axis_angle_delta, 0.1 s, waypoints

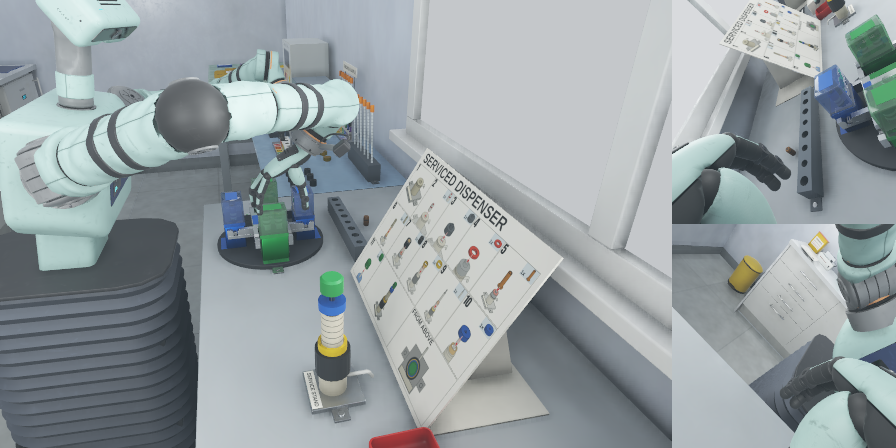R 434 -218 185, -1 0 -100, -100 -2 1, 71, tips 13 -2 105, 18 81 106, 4 82 105. L 495 202 184, 0 0 -100, -60 80 0, 57, tips 12 -4 104, 18 -74 105, 3 -74 105. Base. Camera 384 -1005 544, 17 88 -45, 98 -19 -1

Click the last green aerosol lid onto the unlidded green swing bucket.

done
